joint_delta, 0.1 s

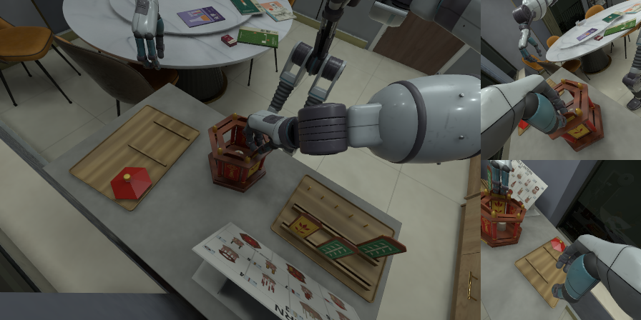R joints 121 87 -105 128 75 -51 21, 565 -360 252, 0 0 -100, 91 41 0, 38, tips 22 29 153, 34 87 155, 9 88 155. L joints 116 48 -108 104 128 -52 -64, 619 92 207, -2 -6 -100, 21 98 -6, 0, tips 21 -48 153, 33 -67 154, 8 -67 154. Torso joints 498. Base. Camera 970 216 704, -48 -24 -85, -57 81 9

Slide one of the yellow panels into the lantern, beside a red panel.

R500500500500500500500499t500500500i499500499m500500500 L497497495497500506494501t501477491i498512495m500511495 B500500500
